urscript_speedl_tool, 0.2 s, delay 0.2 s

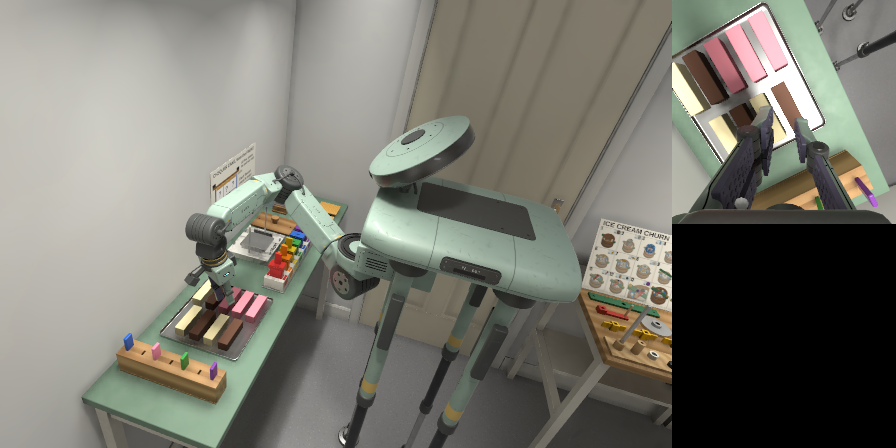R -194 777 804, 15 98 15, 72 0 -69, 22. Base. Camera 947, 8 53 85, 99 -14 0

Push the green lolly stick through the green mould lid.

speedl(in_tool([-0.230, 0.054, -0.029, 0.11, 0.00, -0.64]), a=5)
rq_move(208)
set_base([0.000, 0.000, 0.00])
